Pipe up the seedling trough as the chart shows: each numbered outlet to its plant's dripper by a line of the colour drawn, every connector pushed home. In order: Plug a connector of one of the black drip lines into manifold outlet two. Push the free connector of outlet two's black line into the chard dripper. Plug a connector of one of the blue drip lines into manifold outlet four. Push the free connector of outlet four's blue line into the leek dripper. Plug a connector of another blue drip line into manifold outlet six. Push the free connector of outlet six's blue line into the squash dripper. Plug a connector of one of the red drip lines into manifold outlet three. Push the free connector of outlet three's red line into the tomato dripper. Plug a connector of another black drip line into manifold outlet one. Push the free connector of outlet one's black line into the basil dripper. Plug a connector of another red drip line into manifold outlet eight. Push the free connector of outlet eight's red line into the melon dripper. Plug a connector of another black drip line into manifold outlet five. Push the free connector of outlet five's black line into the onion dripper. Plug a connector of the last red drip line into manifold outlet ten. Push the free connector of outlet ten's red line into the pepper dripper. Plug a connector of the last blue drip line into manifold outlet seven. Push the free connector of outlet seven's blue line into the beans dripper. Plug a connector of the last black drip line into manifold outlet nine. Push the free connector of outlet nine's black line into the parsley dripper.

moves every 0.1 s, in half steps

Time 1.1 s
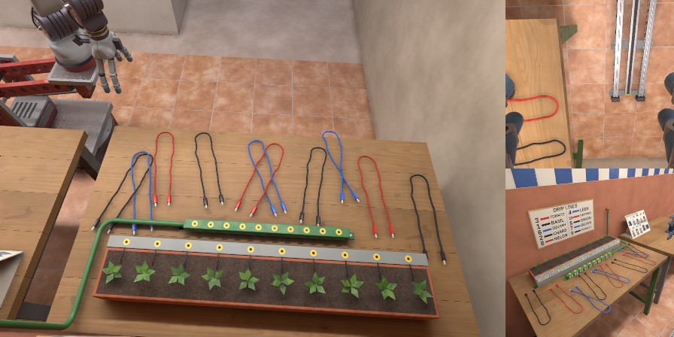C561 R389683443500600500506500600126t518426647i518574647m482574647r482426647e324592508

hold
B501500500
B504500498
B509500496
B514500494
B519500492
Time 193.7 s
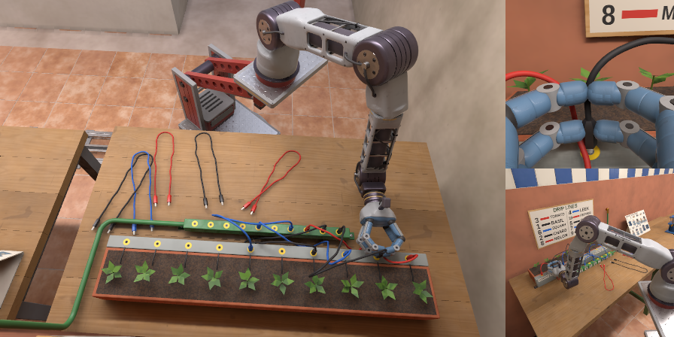C561 R590706298494499400400501506000t518492631i518506629m482510629r482489630e576618390

R501518502
R501522502
R501524502500500500500
R499528503
R500524504
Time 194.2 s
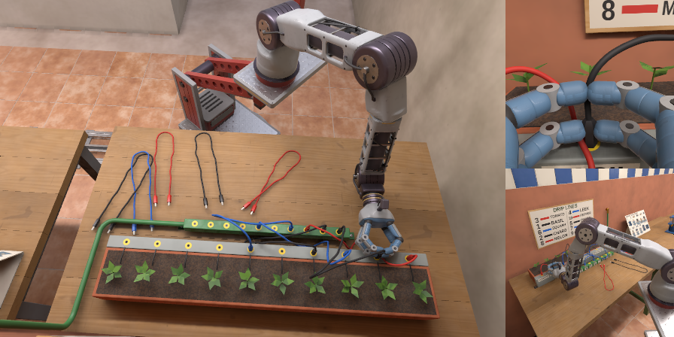C561 R590709298493498400400501507000t518492631i518506629m482510629r482489630e577620389

hold
R501512502i500473478
R500506500
R500502500
R500498500
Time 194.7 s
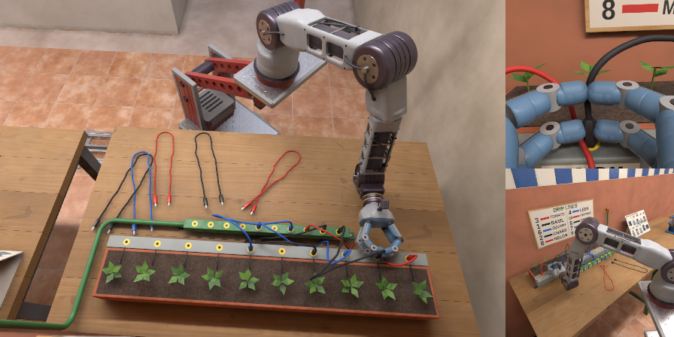C561 R590709298494498400400501506000t518492631i518506629m482510630r482489630e577620389

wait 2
Rt500520484m500473479
Rt500514488i500480485m500479485r500522484
R500500500t500502496i500496496m500493496r500508495
Rt500493499i500508501m500504501r500497500
Rt500493499i500510501m500506501r500496500
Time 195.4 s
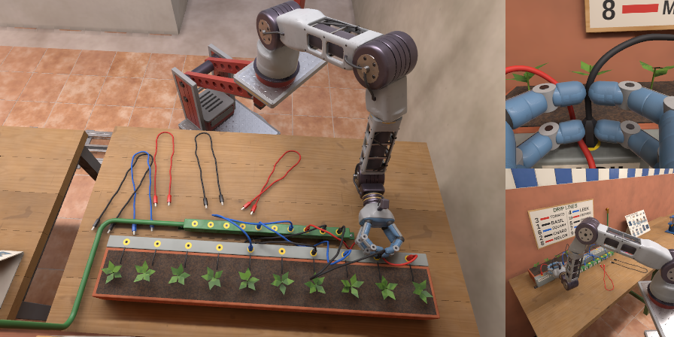C561 R590708298494498400400501506005t518488630i518509629m482512630r482487630e577620389

Rt500493500i500511502m500506501r500495500
Rt500497501i500506501
Ri500501500m500501500r500497501
R501502502r500497501
R502502508i500499500
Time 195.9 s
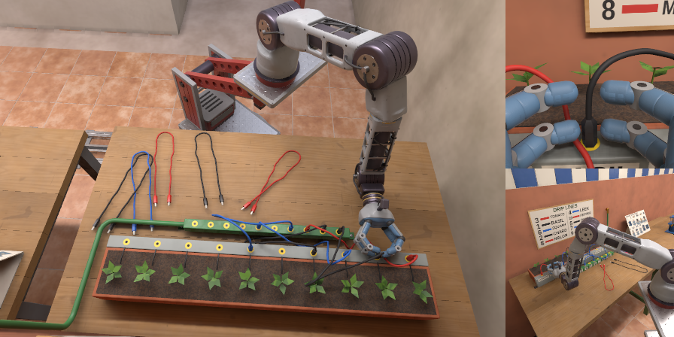C561 R590708298494498400400501506016t518484631i518516631m482516631r482483630e577620389

R501500517t500499500i500501500m500501500r500497501
R501498526t500496499i500504500m500504500r500495500
R501496537t500498499i500502500m500502500r500497500
R503490549t500496500i500505500m500504500r500496500
R503484565t500494500i500507500m500506500r500495500
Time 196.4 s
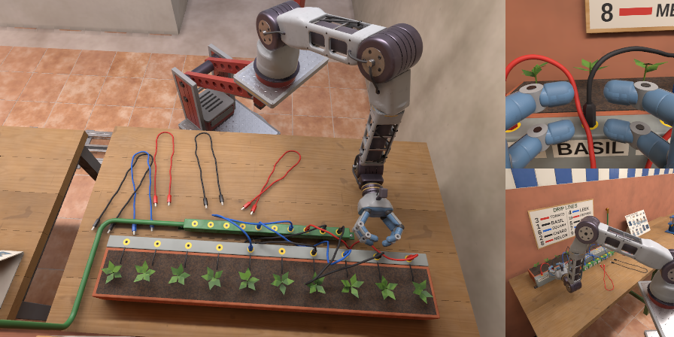C561 R591707308494498400400501506024t518480631i518520631m482520631r482478631e579617392

R505478592t500491501i500509500m500509500r500493500
R505472617
R507468626502500504500t500496500
R504468619507498510500
R492470587524490529500
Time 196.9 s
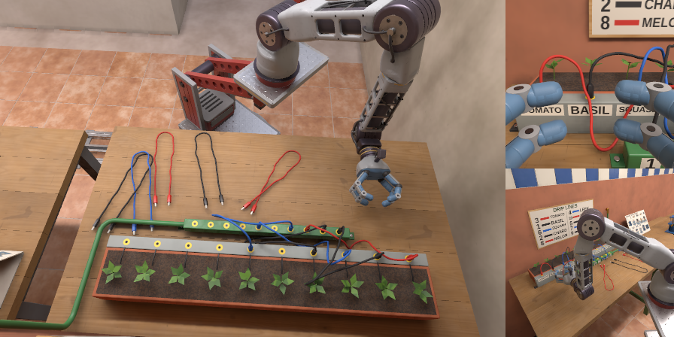C561 R592700336496502400400496504040t518472631i518528631m482528631r482472631e587606405

R477476555540482548500
R459486536545476561500
R454498534546472562500
R446504536544470563500
R442508536544466561500
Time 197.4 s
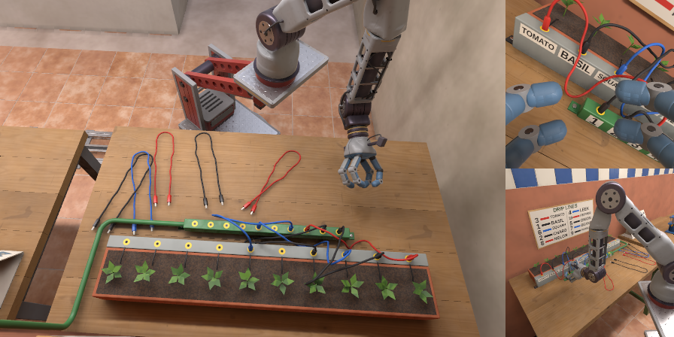C561 R582699346506541409418450472040t518471631i518528631m482528631r482472631e570581415

R438512537542462558500
R435514536538460555500
R432518538538458553500
R431522536538454553500
R429522537536452550500
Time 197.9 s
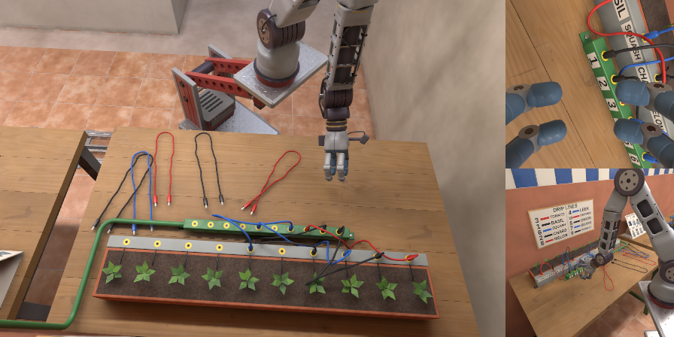C561 R565705356509572431465438430040t518471631i518528631m482528631r482472631e550568422

R429524537536450545500
R427524538537448542500
R427526538538446540500
R429528537538442535500
R430530534539442533500
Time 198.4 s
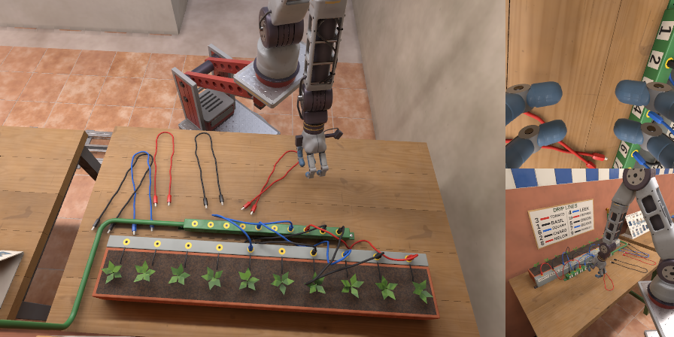C561 R547712367506592462524462411040t518471631i518528631m482528631r482472631e537564424

R432532533539440528500
R437534531541440523500
R442538527539444517500
R454536519534452513500
R475532513524468509500
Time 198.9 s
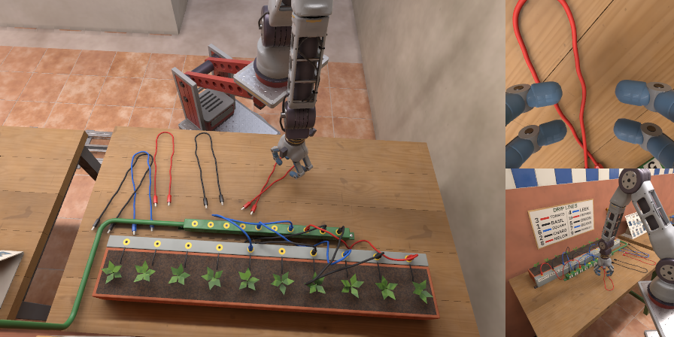C561 R532721375501600496568496426040t518471631i518528631m482528631r482472631e529569415

R490528507514484502500
hold
R499506498
hold
hold
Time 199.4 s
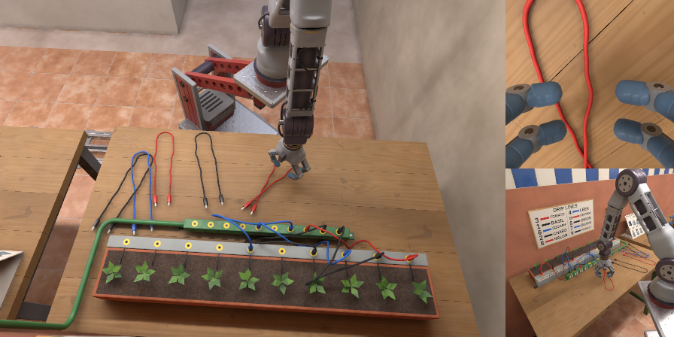C561 R532724376501600500570499429040t518471631i518528631m482528631r482472631e529572411

R500510500501498502500t500503500i500498500m500498500r500502500
R500522500501494502500t500506500i500495500m500494500r500506500
R500536500501490502500t500506500i500495500m500491500r500509500
R501542502501488502500i500495500m500495500r500505500
R500542500i500495500m500495500r500505500
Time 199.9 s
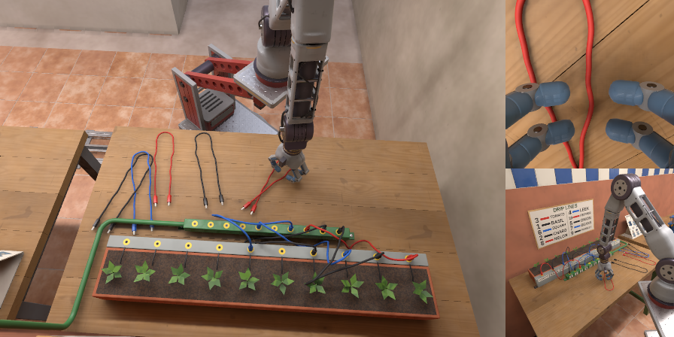C561 R532731376499600501575501434029t518478631i518522631m482521631r482479631e530576405

R500536500500496500500t500501500i500495500m500496500r500504500
R499528498t500502500i500496500m500497500
R500522500t500504500
R500514500t500501499i500497499m500497499r500503499
R500512500t500506497i500489495m500489495r500511495
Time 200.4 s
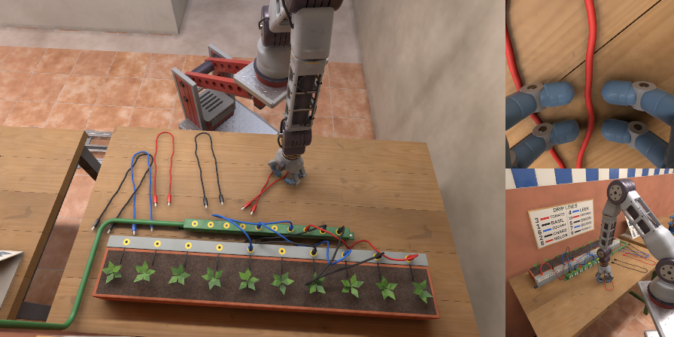C561 R532737376499600500576501435020t518481630i518517630m482516630r482484630e530582400

Rt500501500i500500501m500501500r500499500
Rt500502500i500498500m500498500r500502500
Rt500504500i500497499m500498499r500502499
Rt500506498i500492496m500491496r500509496
Rt500512494i500483490m500483490r500518490
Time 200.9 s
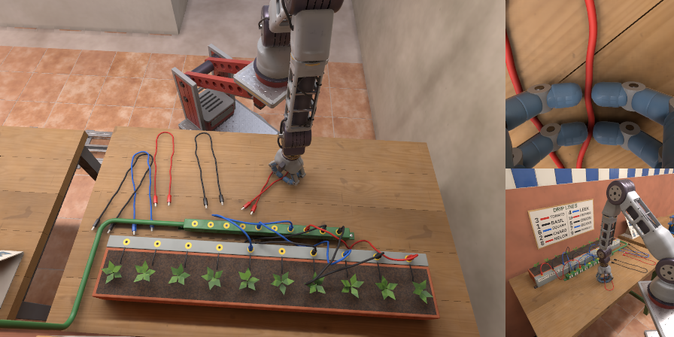C561 R532737376499600500576501435003t518488627i518508626m482509627r482491627e530582399

Rt500516491i500477484m500476484r500524484
Rt500515491i500479486m500477484r500523484
Rt500516491m500476484r500523484
R500494500t500516490i500477484m500476483r500525483
R500488500t500517489m500475482r500526481
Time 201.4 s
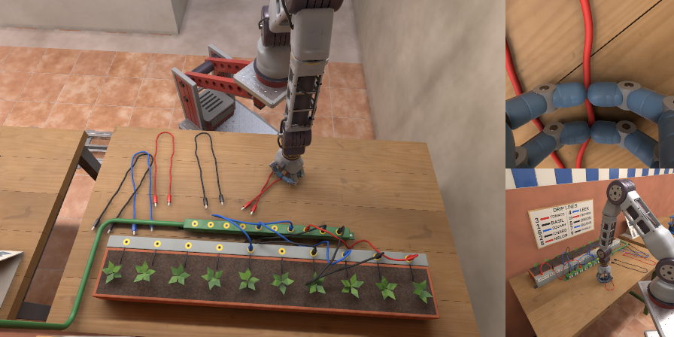C561 R532737376499600500576501435000t518490629i518506628m482508628r482492629e530582399

Rt500518488i500475482m500474481r500527480
R500496500i500475481m500473480
Rt500519486i500474480m500473479r500527478
Ri500474479m500472478r500528478
R500498500i500473478r500529477
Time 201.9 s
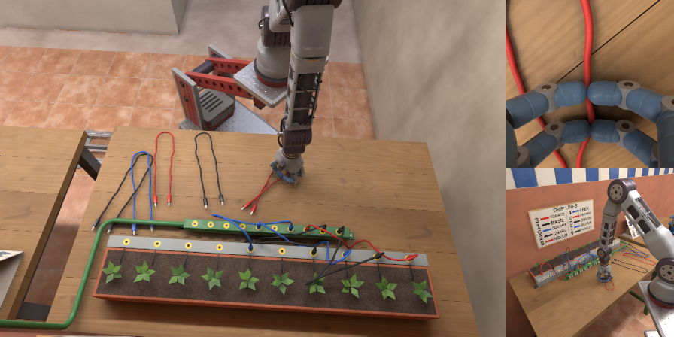C561 R532736376499600500576501435000t519491630i518507629m482507630r482493630e530581400

R498488501t500519485
R498472501t500520485m500472477r500529476
R495448498m500471476
R497428497t500520484
R499414494500494500500i500472477
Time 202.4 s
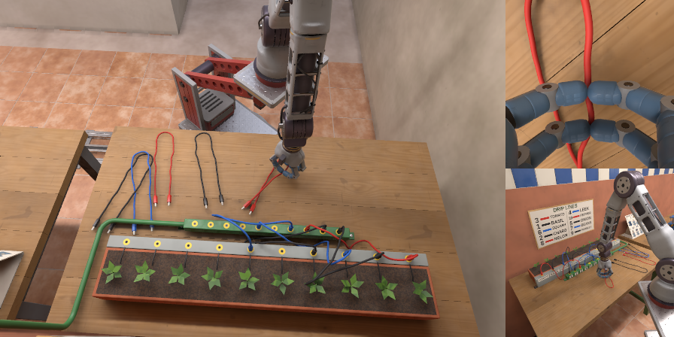C561 R531724375499600500576500435000t519491631i518507630m482507631r482493631e529574408

R507412490500486500500
R513424490500474500500
R520440491502466499500
R520466495502470499500t500520483
R515488500500476500500i500472476
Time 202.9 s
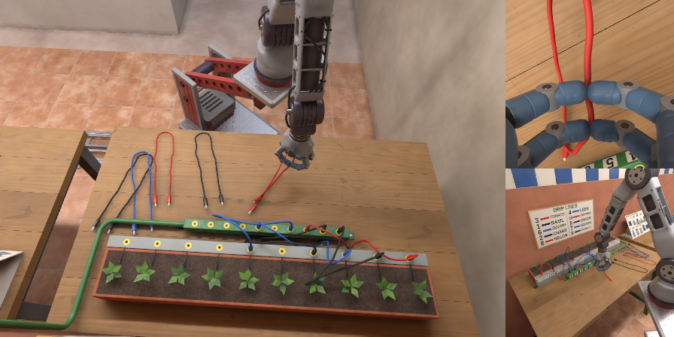C561 R535709373500600500588500453000t519491631i518507630m482507631r482493631e530565422

R518512505500476500500
R526528513500470500500
R530550522500468500500
R529566531500468500500r500529475
R526576537500478500500
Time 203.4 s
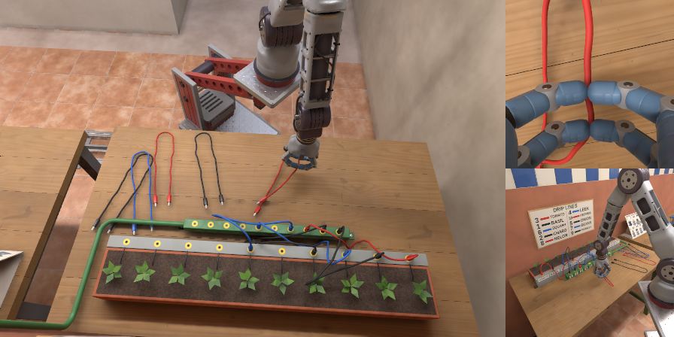C561 R541720378499600500597501478000t519491631i518507630m482507631r482493631e534568416

R519578542500490500500
R511572539
R505562535
R504544527
R501528517
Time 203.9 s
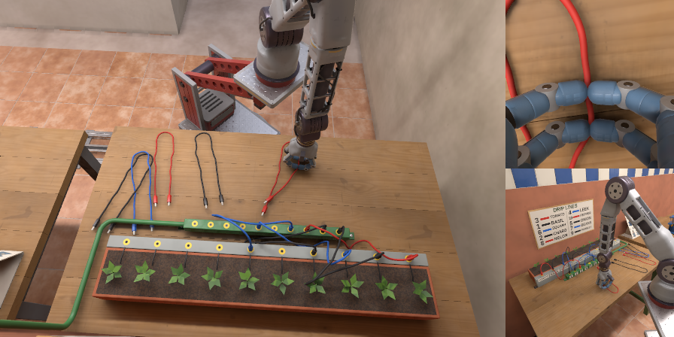C561 R544735387500600500598500480000t519491631i518507630m482507631r482493631e540578404

R500512509
hold
hold
hold
hold
R511492499500506500500
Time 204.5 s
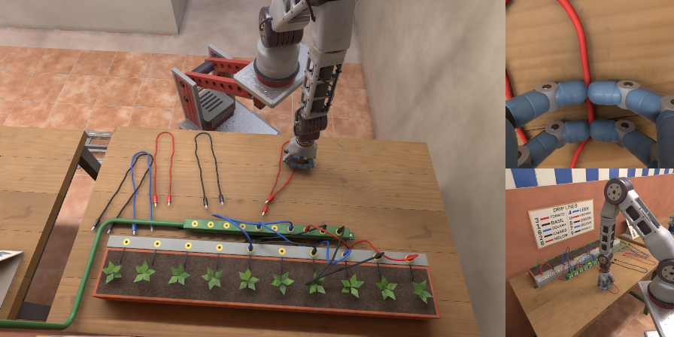C561 R544736388500600500598500479000t519491631i518507630m482507631r482493631e540579403

R522486499500516500500
R535478499500534500500
R545474497500550500500
R553474496500560500500
R557484494500564500500
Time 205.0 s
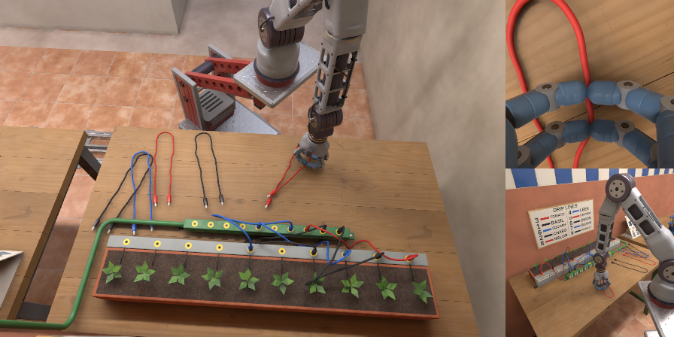C561 R554730387499600500583501445000t519491631i518506630m482507631r482493631e546576409

R563496493499564498500
R567508493499558498500
R570520494500538500500m500471475
R569528497500516500500
R553526500
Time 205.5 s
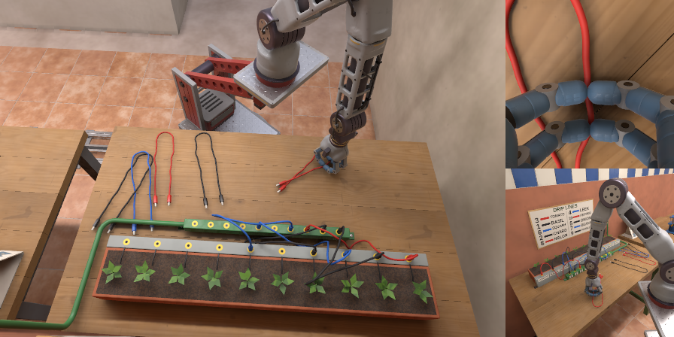C561 R571734385499600500560500420000t519491631i518506630m482507631r482493631e558579410

R533518500
R515508500
hold
R500500500
hold
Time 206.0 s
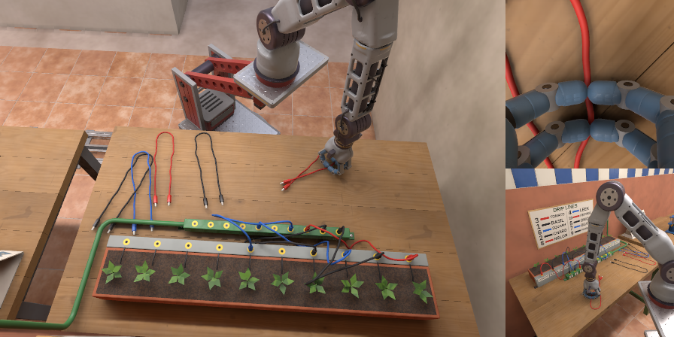C561 R574736385500600500560500420000t519491631i518506630m482507631r482493631e561582409

hold
R498486501
R497468499
R496438500
R495416498
R497400497
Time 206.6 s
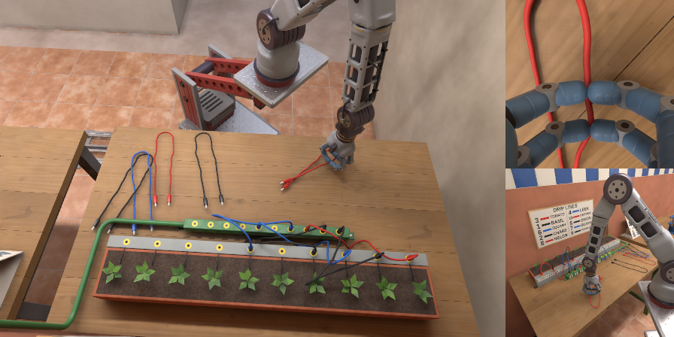C561 R573725385500600500560500420000t519491631i518506630m482507631r482493631e556573417

R500396491
R505394487502494499500
R509398481502486499500
R515406475500472500500
R522416472501458502500
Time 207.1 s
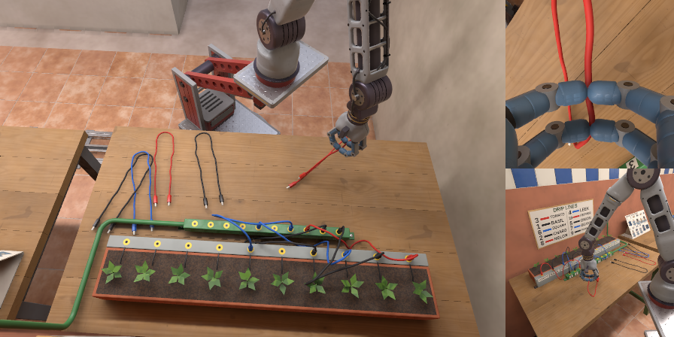C561 R575699381501600500568499426000t519491631i518506630m482507631r482493631e546561434

R530432469501446502500
R536450464500440500500
R543470459500438500500
R548488456500438500500
R549510458500438500500
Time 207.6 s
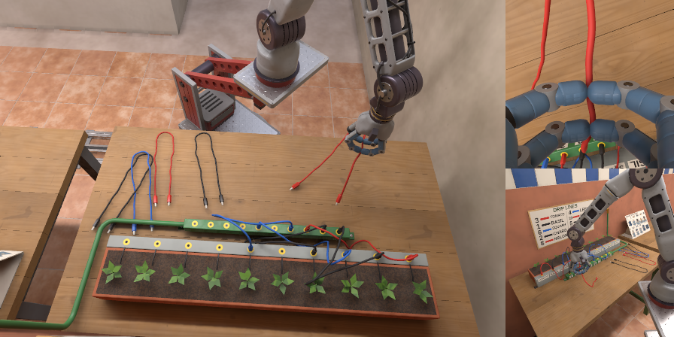C561 R584687372500600500595500469000t519491631i518506630m482507631r482493631e548562434

R547528463500438500500
R539550471500440500500
R531568481499444498500
R519584498499456498500
R509594511499470498500
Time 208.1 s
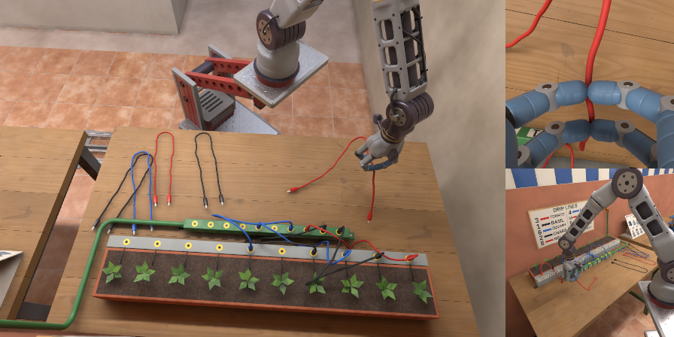C561 R593701365500600501598500518000t519491631i518507630m482507631r482493631e557570422

R500600524500484500500
R496600535
R495596546
R492588554
R491576557
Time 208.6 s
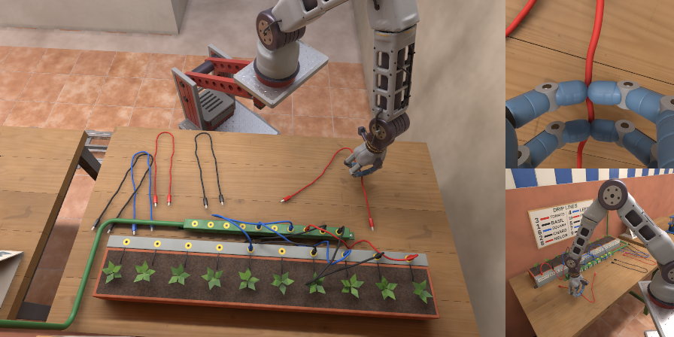C561 R593726375500600501597500525000t519491631i518507630m482507631r482493631e566580414

R492562554
R497544541
R498526525
R497512512
hold
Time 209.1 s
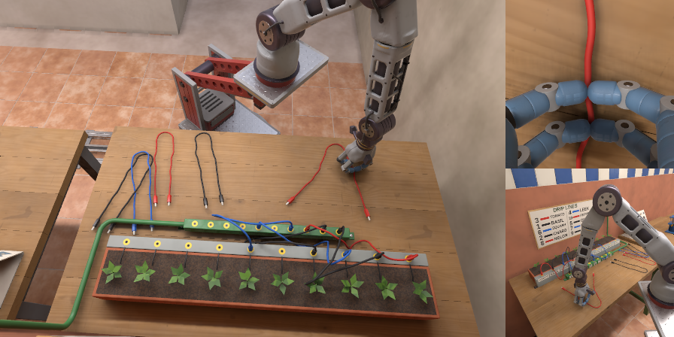C561 R591736384500600501597500525000t519491631i518507630m482507631r482493631e571584412

hold
hold
Rt500518485i500475479m500474478r500527478
Rt500508492i500488490m500487489r500513489
Rt500495498i500505498m500504498r500496498
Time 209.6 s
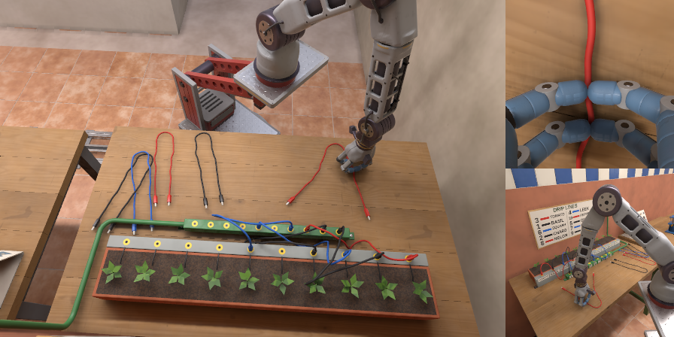C561 R591736384500600501597500525000t519491631i518507630m482507631r482493631e571584412

Rt500491500i500511501m500511500r500489500
Rt499490501i500513502m500512500r500488500
hold
Rt500498500i500504500m500503500r500497500
hold
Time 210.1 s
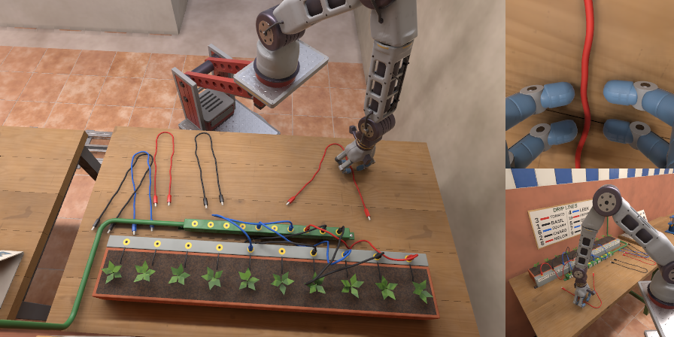C561 R591736384500600501597500525022t518481631i518519631m482519630r482481630e571584412

R501494502t500499500i500501500m500501500r500499500
R501482502t500497500i500503500m500503500r500497500
R502466495497500499500
R502450481495502498500t500495500i500505500m500505500r500495500
R505440458494504496500t500493500i500507500m500507500r500493500
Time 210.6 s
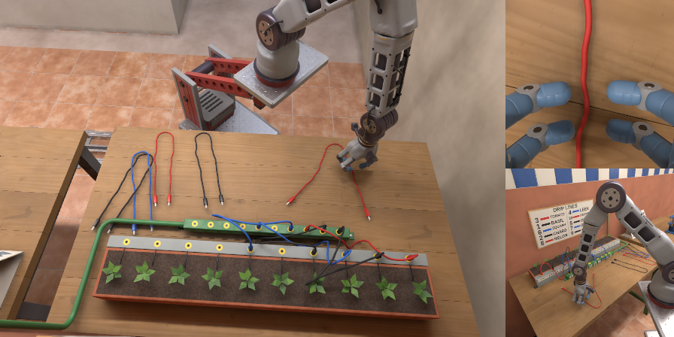C561 R592730383501600499597499525028t518478630i518522631m482522630r482478630e568580415

R509440428496506495500
R512450402499508498500
R515464390500510500500
R515480388501510502500
R515494388501508502500
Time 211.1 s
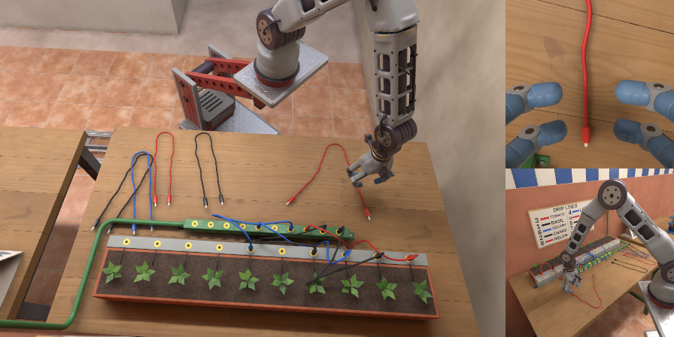C561 R595719359502600497598498518040t518472630i518528631m482528630r482472630e563580411

R512508406502506504500
R507520439503504503500
R505520472
R502512490501500502500
hold
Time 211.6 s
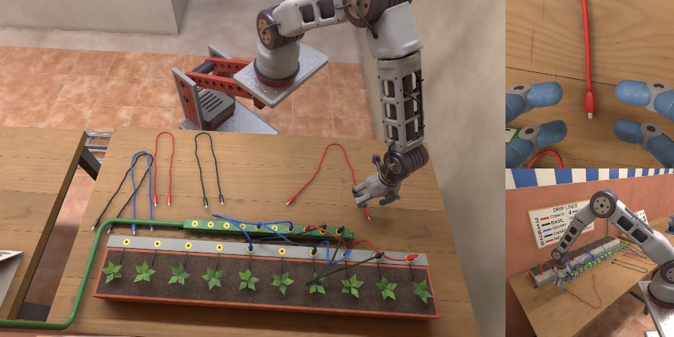C561 R596722345500600500599500515040t518472630i518528631m482528630r482472630e564589403

hold
hold
R499510498499500498500t500505500i500497500m500497500r500503500
R499524498t500506500i500493500m500493500r500507500
R500542496499498498500m500490500r500510500
